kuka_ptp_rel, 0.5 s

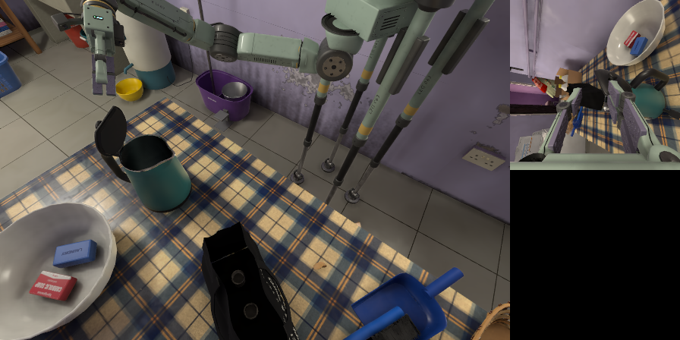R joints 40 87 -40 60 -69 91 23, 877 -2 345, 27 85 -45, 24 -51 -82, 44. Torso joints 596. Camera 777 558 675, -24 -51 -82, -90 43 0

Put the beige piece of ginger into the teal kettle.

PTP_REL {A1 -0.85, A2 2.15, A3 -4.23, A4 18.08, A5 -3.29, A6 -2.00, A7 22.12}
